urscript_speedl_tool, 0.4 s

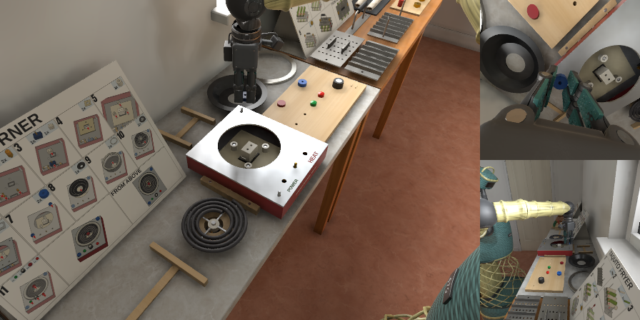R 18 544 725, 0 100 0, -7 0 -100, 22. Camera 664, 1 74 67, 100 -1 0

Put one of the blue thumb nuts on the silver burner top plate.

speedl(in_tool([-0.013, -0.001, 0.061, 0.00, 0.00, 0.00]), a=5)
rq_move(225)
